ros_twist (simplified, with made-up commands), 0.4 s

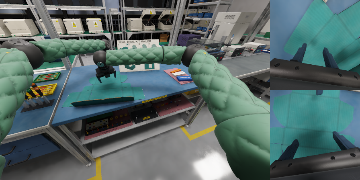R 789 109 75, 44 2 -90, 31 -94 13, 104. L 972 126 57, -22 3 -98, -87 -45 18, 50. Base. Head -8 38. Camera 150 -11 456, 77 -11 -62, -14 -99 0

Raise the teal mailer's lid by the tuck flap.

right_twist: {linear: {x: 0.146, y: 0.026, z: -0.098}, angular: {x: 0.32, y: -0.16, z: -0.65}}
right_gripper: {position: 0.104}
left_twist: {linear: {x: 0.116, y: -0.003, z: -0.063}, angular: {x: -0.20, y: -0.27, z: -0.97}}
left_gripper: {position: 0.050}
cmd_vel: {linear: {x: 0.000, y: 0.000}, angular: {z: 0.000}}
head: {pan: 0.00, tilt: 0.00}
